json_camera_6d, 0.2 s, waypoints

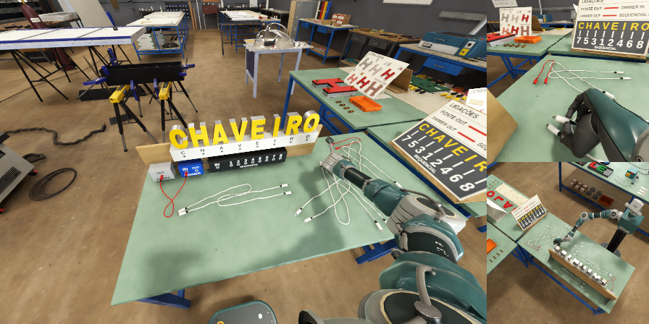R 450 5 861, -9 14 99, 99 -10 10, 1, tips 17 34 107, 19 56 109, 7 44 65, -10 42 57, -22 41 52. Base. Head -11 46. Camera 668, 0 -70 -72
{"arm": {"position": [0.450, 0.005, 0.861], "rotation": [-0.110, -0.986, 0.127, 0.990, -0.098, 0.101], "gripper": 0.001, "thumb": [0.017, 0.034, 0.107], "index": [0.019, 0.056, 0.109], "middle": [0.007, 0.044, 0.065], "ring": [-0.010, 0.042, 0.057], "little": [-0.022, 0.041, 0.052]}, "base": [0.000, 0.000, 0.000], "head": [-0.200, 0.799]}

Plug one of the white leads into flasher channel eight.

{"arm": {"position": [0.443, 0.004, 0.855], "rotation": [-0.105, -0.986, 0.127, 0.990, -0.091, 0.107], "gripper": 0.000, "thumb": [0.018, 0.038, 0.104], "index": [0.020, 0.051, 0.106], "middle": [0.007, 0.044, 0.065], "ring": [-0.010, 0.042, 0.057], "little": [-0.021, 0.041, 0.052]}, "base": [0.000, 0.000, 0.000], "head": [-0.199, 0.799]}
